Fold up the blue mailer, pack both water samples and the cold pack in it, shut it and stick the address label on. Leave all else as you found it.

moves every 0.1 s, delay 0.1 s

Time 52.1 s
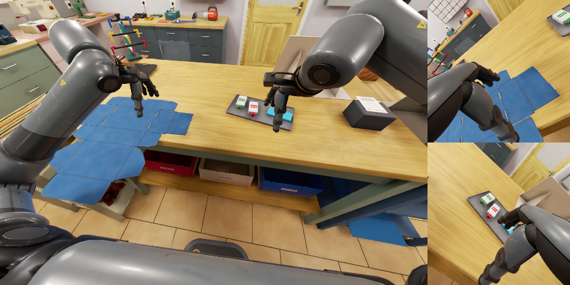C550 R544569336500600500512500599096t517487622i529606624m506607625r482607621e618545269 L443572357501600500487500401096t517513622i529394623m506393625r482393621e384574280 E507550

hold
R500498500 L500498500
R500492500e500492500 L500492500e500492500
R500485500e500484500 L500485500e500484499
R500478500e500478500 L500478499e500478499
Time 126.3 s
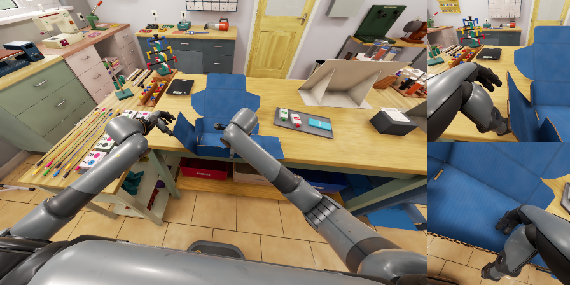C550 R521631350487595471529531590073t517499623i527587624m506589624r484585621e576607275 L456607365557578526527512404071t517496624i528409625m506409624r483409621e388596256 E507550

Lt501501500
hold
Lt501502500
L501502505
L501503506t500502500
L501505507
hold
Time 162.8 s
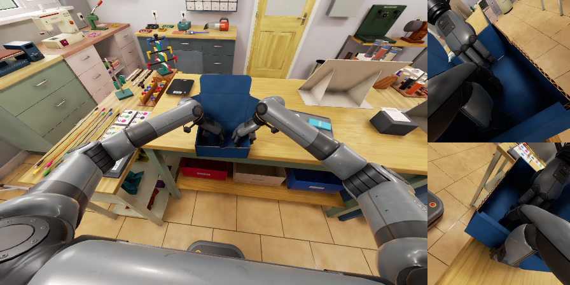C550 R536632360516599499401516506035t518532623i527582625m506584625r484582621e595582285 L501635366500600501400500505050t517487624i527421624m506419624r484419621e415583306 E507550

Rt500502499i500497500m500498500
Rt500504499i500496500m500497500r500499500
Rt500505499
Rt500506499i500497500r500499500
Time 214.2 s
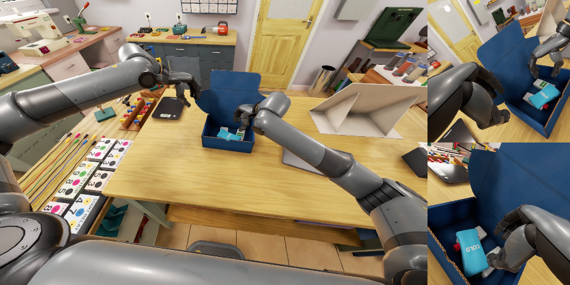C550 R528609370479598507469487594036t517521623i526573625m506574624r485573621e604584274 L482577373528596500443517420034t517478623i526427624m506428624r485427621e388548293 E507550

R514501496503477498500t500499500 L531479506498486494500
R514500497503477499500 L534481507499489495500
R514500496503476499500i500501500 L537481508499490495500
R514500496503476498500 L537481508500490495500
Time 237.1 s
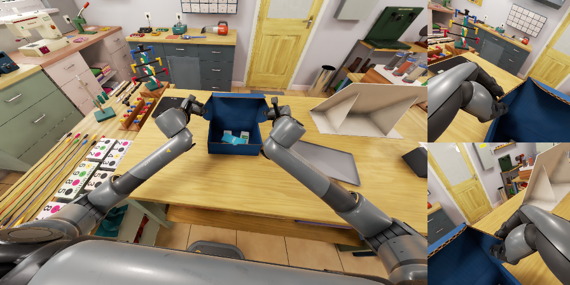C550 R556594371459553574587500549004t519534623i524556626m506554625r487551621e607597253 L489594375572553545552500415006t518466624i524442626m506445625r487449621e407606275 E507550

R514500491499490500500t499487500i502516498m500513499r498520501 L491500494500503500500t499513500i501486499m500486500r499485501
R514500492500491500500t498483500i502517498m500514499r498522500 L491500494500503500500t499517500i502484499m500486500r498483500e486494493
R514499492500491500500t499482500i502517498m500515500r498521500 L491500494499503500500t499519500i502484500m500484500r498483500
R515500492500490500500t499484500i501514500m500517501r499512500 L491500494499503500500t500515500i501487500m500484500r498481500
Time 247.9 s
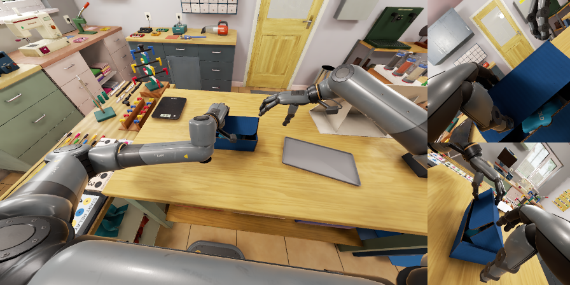C550 R560593364480598509412478541088t517494624i528599625m506599625r483599621e618558267 L510602365515586548474550418060t517491624i527414625m506415624r484418621e408582301 E507550

L500502501501500500500t500494499i500503500m500501500r500503500
R500500500501500500500
Li500505500m500502500
Lt501495500i500506500m500503500r500503500
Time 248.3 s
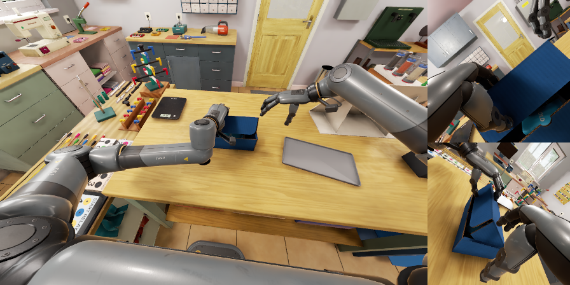C550 R561594364481598509412479542088t517494624i528599625m506599625r483599621e618558267 L510602366515586549474552418058t516490623i527414625m506416624r484420621e407582301 E507550

Li500507500m500504500
L498505500505500498500t501495500r500503500
L497508500508499497500t500494500r500501500
L498511501500499500500i500505500m500502500r500501500
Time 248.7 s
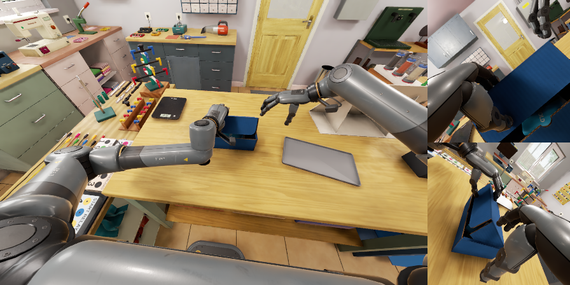C550 R561594364481598509412479542088t517494624i528599625m506599625r483599621e618558266 L510603366517583553475556421054t517489624i527417625m506419625r485423621e406584299 E507550

L500511502490500503500t500494500i500505500m500503500r500501500
L501511501486500504500t500495500i500505500m500503500
L501511499486500504500t500495500i500505500m500504500r500501500
L501513498490500503500i500506500m500504500
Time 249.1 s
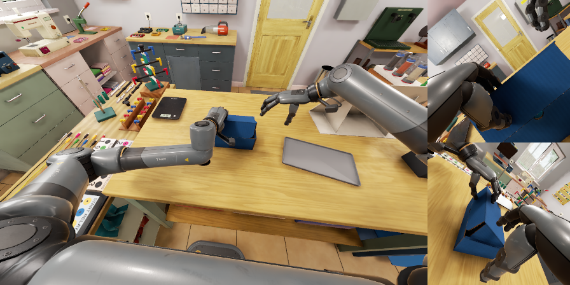C550 R561594364481598510412479542088t517494624i528599625m506599625r483599621e619558267 L510606366514589544474546415050t516485624i527418625m506419624r485423621e409582302 E507550

Li499507500
hold
hold
L500508502
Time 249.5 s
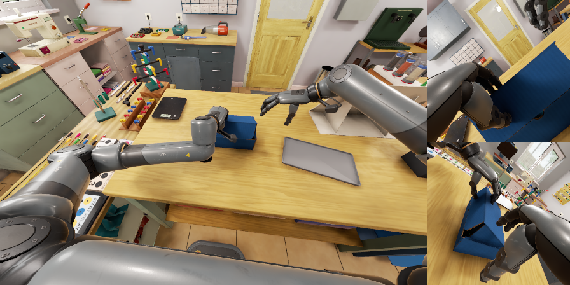C550 R561594364481598510412479542088t517494624i528599625m506599625r483599621e619559267 L510606366513591541474543413050t516484624i527417625m506417625r485422621e409582303 E507550

L500503503
L500498505e501492505
L500494505
L499495503i500504500m500501500r500501500
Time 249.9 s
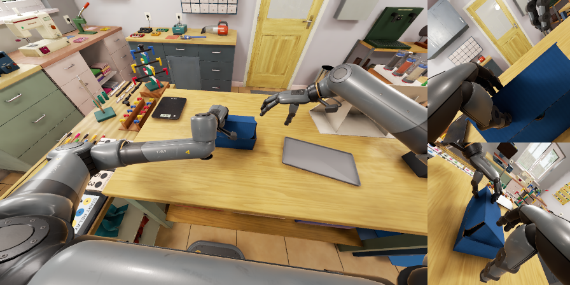C550 R561594364481598509412479542088t517494624i528599625m506599625r483599621e618558266 L510604366512592538473540412046t516484624i526421625m506422625r485424621e409580303 E507550

Lt501494499i500505500m500503500
Lm500504500r500501500
L500500500r500501500
Lt501493500i500506499r500501500
Lt502485500m500503499
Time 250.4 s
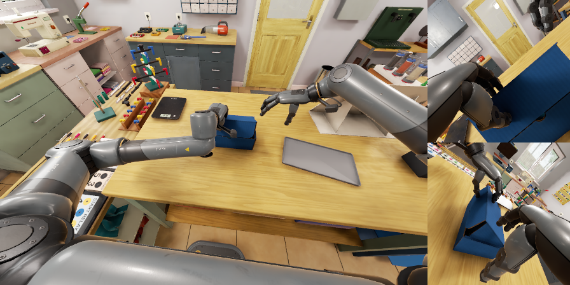C550 R561594364481598509412479542088t517494624i528599625m506599625r483599621e619558267 L510603367512592538473540412045t517484624i526422625m506423625r485425621e409579304 E507550

hold
Lt502488499
Lt501493499m500503499
Lt500495499
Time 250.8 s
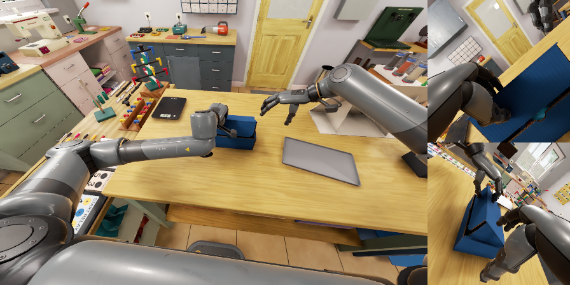C550 R561594364481598509412479542088t517494624i528599625m506599625r483599621e619558267 L510603367512592538473540412038t517477625i526422625m506423625r485425621e409579304 E507550

hold
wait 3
L499506498504500500500
L499511495508500500500
L499513493507500499500
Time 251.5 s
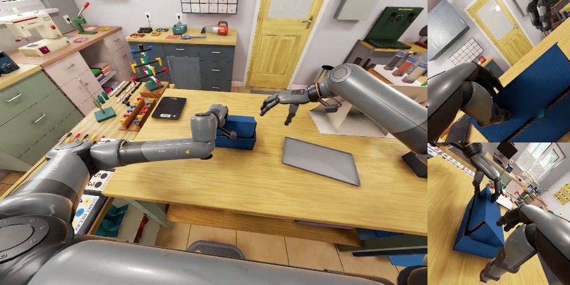C550 R561594364481598509412479542088t517494624i528599625m506599625r483599621e618558267 L509605366512589543473545415038t517478624i526422625m506423624r485425621e408581302 E507550

L499512494
L500508497
L500504499
hold
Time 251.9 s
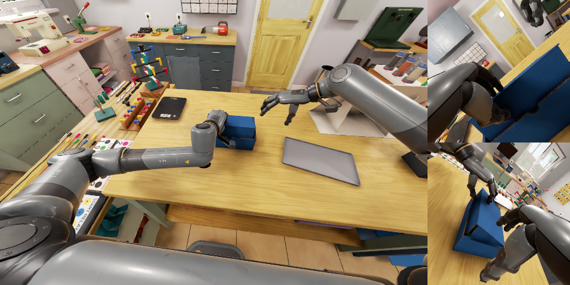C550 R561594364481598509412479542088t517494624i528599625m506599625r483599621e619558267 L509608364513588546474547416038t517478624i526423625m506423624r485425621e408584300 E507550

hold
L499502500494501502500t500496500i500503500m500502500
L499502500489502503500t500499500i500501500m500501500
L498502500487502503500t500501500i500499500m500499500r500499500
L498503499487501504500i500498500m500498500r500498500
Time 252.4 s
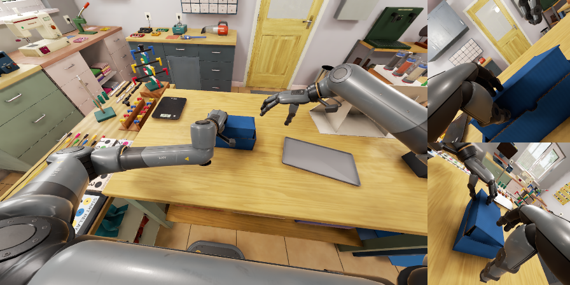C550 R561594364481598509412479542088t517494624i528599625m506599625r483599621e618558267 L509609364511593536471538412038t517478625i526423625m506423624r485425621e408581302 E507550

L498503499487501504500t500503500i500497500m500497500r500497500e503488509
L499503499487501503500t500503500i500497500m500497500r500497500
L499505499487500504500t500507499i500495500m500495500r500495500
L500506499487500504500t500508499m500495500r500497500
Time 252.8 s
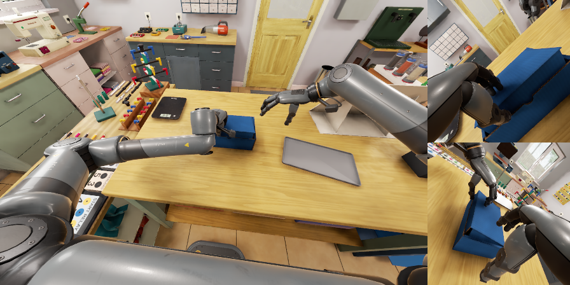C550 R561593364481598509412479542088t517494624i528599625m506599625r483599621e619558267 L508610363506598518468519407044t517480625i527419625m506420624r485422621e410577306 E507550

L501507500487500504500t500506499i500497500m500495500
L501507501488500504500i500498500m500498501
L501508501488500504500m500501501
L501508501488500504500t500499500m500503500
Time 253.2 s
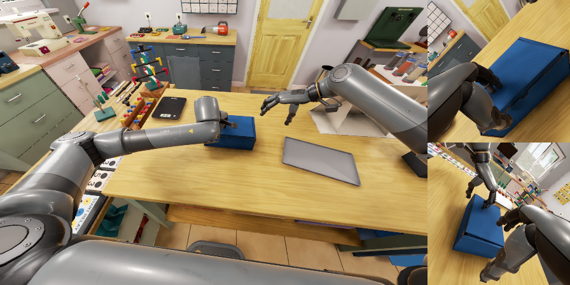C550 R561593364481598509412479542088t517494624i528599625m506599625r483599621e619558267 L508613362500600499467499406055t517487624i527416625m506415624r484420621e415575309 E507550

L500505500492500503500i500501500m500504500
Lm500504500
Li500502500
Li500503500m500502500
